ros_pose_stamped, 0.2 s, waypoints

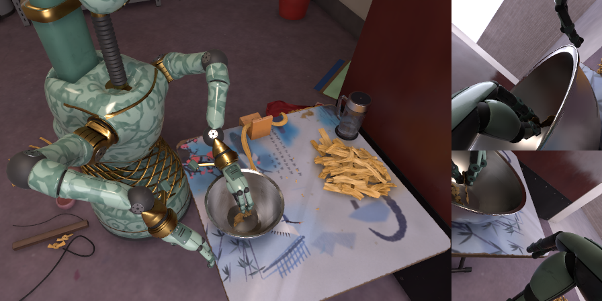R 428 -286 62, 0 0 -100, 100 0 0, 81, tips 13 -10 103, 18 89 104, 3 90 105. L 487 -121 53, 38 -23 -90, -76 48 -44, 0, tips 12 -34 105, 18 -44 106, 4 -44 104. Camera 625 -537 789, -27 59 -76, 90 43 1
right_pose: {position: {x: 0.4281, y: -0.2857, z: 0.0621}, orientation: {x: -0.707, y: -0.707, z: 0.001, w: 0.001}}
right_gripper: {position: 0.0806}
right_thumb: {thumb_x: 0.0126, thumb_y: -0.0103, thumb_z: 0.1033}
right_index: {index_x: 0.0178, index_y: 0.0890, index_z: 0.1043}
right_middle: {middle_x: 0.0034, middle_y: 0.0896, middle_z: 0.1053}
left_pose: {position: {x: 0.4867, y: -0.1215, z: 0.0528}, orientation: {x: -0.472, y: 0.852, z: -0.197, w: 0.112}}
left_gripper: {position: 0.0000}
left_thumb: {thumb_x: 0.0125, thumb_y: -0.0336, thumb_z: 0.1050}
left_index: {index_x: 0.0177, index_y: -0.0444, index_z: 0.1059}
left_middle: {middle_x: 0.0039, middle_y: -0.0439, middle_z: 0.1045}

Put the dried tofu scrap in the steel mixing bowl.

right_pose: {position: {x: 0.4283, y: -0.2856, z: 0.0620}, orientation: {x: -0.707, y: -0.707, z: 0.001, w: 0.000}}
left_pose: {position: {x: 0.4869, y: -0.1214, z: 0.0531}, orientation: {x: -0.472, y: 0.852, z: -0.196, w: 0.112}}
left_gripper: {position: 0.0019}
left_thumb: {thumb_x: 0.0125, thumb_y: -0.0306, thumb_z: 0.1050}
left_index: {index_x: 0.0178, index_y: -0.0464, index_z: 0.1059}
left_middle: {middle_x: 0.0039, middle_y: -0.0469, middle_z: 0.1045}
